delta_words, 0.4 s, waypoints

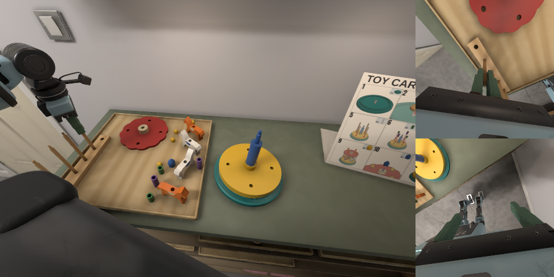R 303 123 5, 0 100 0, 92 0 -39, 110. L -408 362 395, 0 100 0, 61 0 -79, 9. Base. Head 23 46. Camera 487, 0 72 70, 100 0 0

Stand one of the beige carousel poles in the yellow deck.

L right 24 up 40 near 8 tipaway 0 close 9
